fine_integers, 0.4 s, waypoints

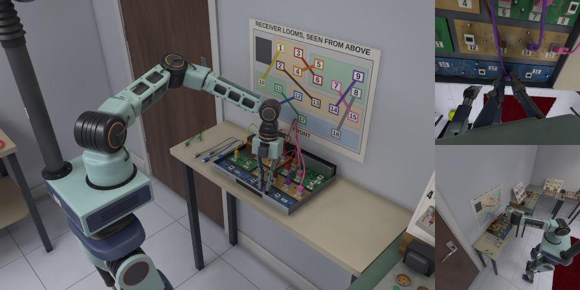R 514 -159 49, -16 -6 -99, 36 -93 0, 15. Base. Camera -343 -969 991, 53 65 -55, 75 -66 -6
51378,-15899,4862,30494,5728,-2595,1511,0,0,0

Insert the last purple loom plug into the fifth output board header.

51383,-15892,5616,30484,5719,-2581,0,7,-17,0
